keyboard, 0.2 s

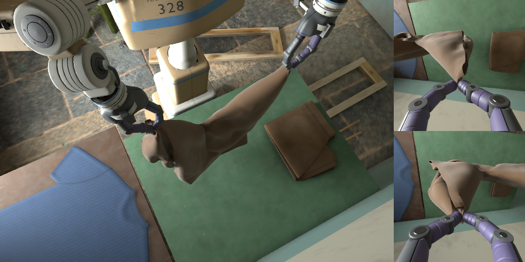R -100 578 210, 31 95 -5, 86 -26 45, 0, tips 0 -3 145, 0 12 146. L 250 579 383, -15 95 -27, 88 26 40, 0, tips 0 6 147, 0 -11 148. Base. Camera 1159, 1 94 33, 100 -1 0

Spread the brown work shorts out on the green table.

R> a1 w5 L> d2 w8
